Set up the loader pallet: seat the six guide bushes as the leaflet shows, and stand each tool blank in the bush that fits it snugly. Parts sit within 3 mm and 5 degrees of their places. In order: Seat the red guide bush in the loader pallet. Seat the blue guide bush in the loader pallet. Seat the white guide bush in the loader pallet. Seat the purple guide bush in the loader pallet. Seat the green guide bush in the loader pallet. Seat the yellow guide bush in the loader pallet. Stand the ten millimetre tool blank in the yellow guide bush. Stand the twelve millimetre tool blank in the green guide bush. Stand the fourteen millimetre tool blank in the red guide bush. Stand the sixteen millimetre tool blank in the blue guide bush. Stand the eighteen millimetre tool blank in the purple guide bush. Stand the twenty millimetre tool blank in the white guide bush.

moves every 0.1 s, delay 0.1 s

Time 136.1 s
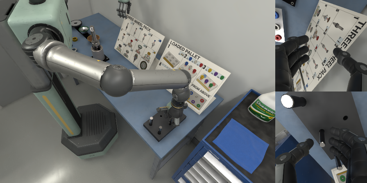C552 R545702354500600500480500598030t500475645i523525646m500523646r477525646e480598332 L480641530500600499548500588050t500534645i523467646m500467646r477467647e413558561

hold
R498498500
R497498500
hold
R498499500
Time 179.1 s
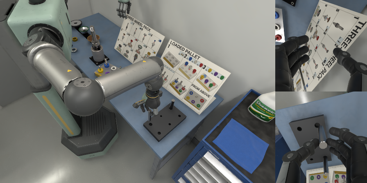C552 R514684359500600500447500584011t500488645i523525646m500517645r477525646e462591311 L480641530500600499548500588050t500534645i523467646m500467646r477467647e413558561

R472478541499493501500e510480514
R469483544500492501500e512474519
R469487543500491500500
R468490545500490501500
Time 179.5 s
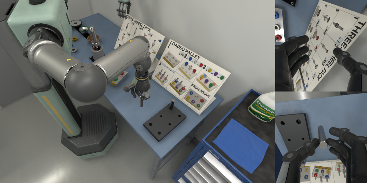C552 R502675377500600500437500577011t500488645i523525646m500517645r477525646e464583316 L480641530500600499548500588050t500534645i523467646m500467646r477467647e413558561

R468492544500491501500
R468492545501490500500e519487530
R468493544501490500500e519487535
R467493544500490501500e520487539
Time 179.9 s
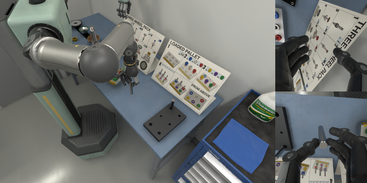C552 R488672397501600500426501567011t500488645i523525646m500517645r477525646e472577327 L480641530500600499548500588050t500534645i523467646m500467646r477467647e413558561

R467493543500490501500e518488542
R466493544501490500500e516487545
R467494542501490500500
R467495542501490501500
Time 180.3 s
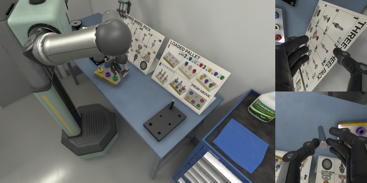C552 R474669417501600500416501555011t500488645i523525646m500518645r477525646e480571346 L480641530500600499548500588050t500534645i523467646m500467646r477467647e413558561

R466496543500490501500
R466500543500491500500e507495558
R466505541501492500500e503499557
R467512540501492500500e502506558
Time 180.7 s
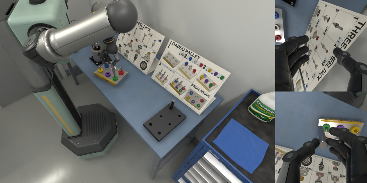C552 R459669436500600499409500542011t500488645i523525646m500518645r477525646e485567371 L480642530500600499548500588050t500534645i523467646m500467646r477467647e413558561

R471519537501492500500e500513556
R476527528501493501500e500519546
R485528518501495501500
R492524509501497500500
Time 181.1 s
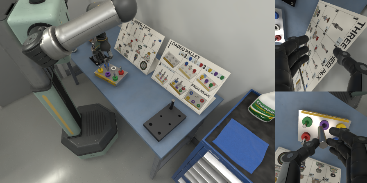C552 R448679451500600500405500532011t500488645i523525646m500518645r477525646e485572396 L480642531500600499548501588050t500534645i523467646m500467646r477467647e413558561

R496517502501498500500
R498510499
R499505499
R499502499
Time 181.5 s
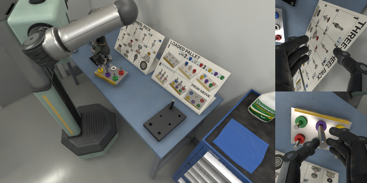C552 R447686453499600500405499530011t500488645i523525646m500518645r477525646e486579402 L480642530500600499548501588050t500534645i523467646m500467646r477467647e413558561

hold
hold
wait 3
R500499498
hold
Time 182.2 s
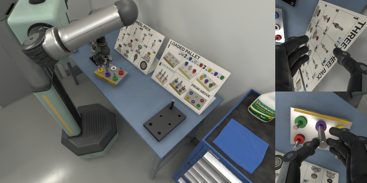C552 R446687453499600500404499530011t500488645i523525646m500518645r477525646e486579402 L480642530500600499548501588050t500534645i523467646m500467646r477467647e413558561

hold
R499499498
hold
hold
R498501500
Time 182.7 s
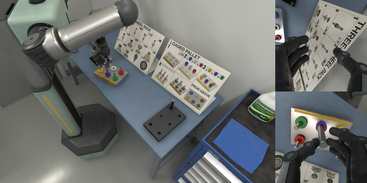C552 R447687453499600500404499530011t500488645i523525646m500518645r477525646e486579401 L480642530500600499548501588050t500534645i523467646m500467646r477467647e413558561

R497503500
R497504500
R499504500
R499504499
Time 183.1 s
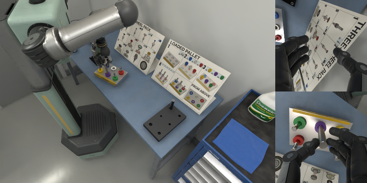C552 R446689453499600500405499530011t500488645i523525646m500518645r477525646e486580402 L480642530500600499548501588050t500534645i523467646m500467646r477467647e413558561

R499504498
R499505498
R500505499
R500504499
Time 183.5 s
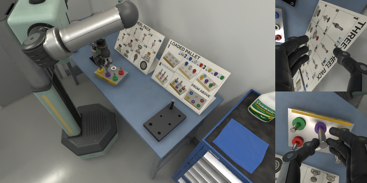C552 R446691453499600500404499530011t500488645i523525646m500518645r477525646e487582403 L480642530500600499548501588050t500534645i523467646m500467646r477467647e413558561

R500504499
R500504499
R500505499
R499505498
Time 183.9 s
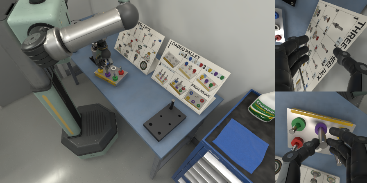C552 R447693453499600500405499530011t500488645i523525646m500518645r477525646e487584403 L480642530500600499548501588050t500534645i523467646m500467646r477467647e413558561

R499505498
R500505499
R500505499
R500505499
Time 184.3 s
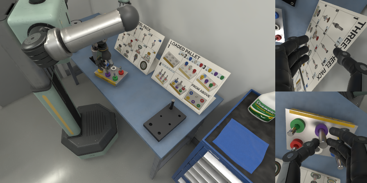C552 R447696453499600500405499530011t500488645i523525646m500518645r477525646e487586404 L480642530500600499548501588050t500534645i523467646m500467646r477467647e413558561

R500504499
R500504498
R500503498500500499500
hold
